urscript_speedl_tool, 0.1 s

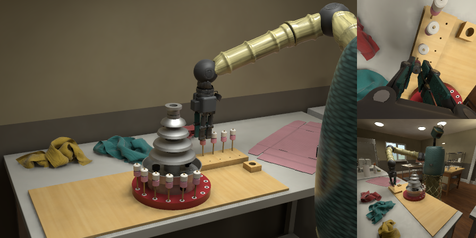R 107 592 1557, 0 100 -1, 46 -1 -89, 19. Base. Camera 715, 1 33 94, 100 -3 0

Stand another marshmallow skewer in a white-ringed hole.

speedl(in_tool([0.012, 0.003, -0.001, 0.00, 0.00, 0.00]), a=5)
rq_move(219)
set_base([0.000, 0.000, 0.00])
